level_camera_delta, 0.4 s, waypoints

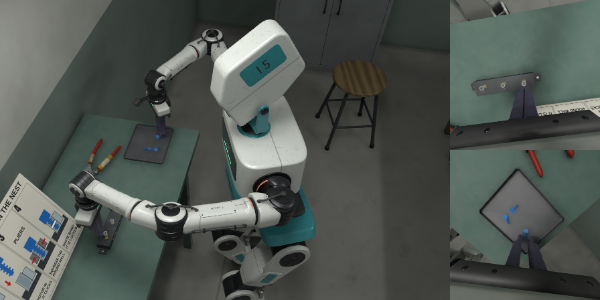R -233 1363 1313, 0 100 0, -45 0 89, 16. L -393 1351 832, 0 100 0, -19 0 -98, 1. Base. Camera 1403, 1 75 66, 100 -2 0

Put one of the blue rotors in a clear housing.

R500500499500500499500 L500504500500499500499 B500500500
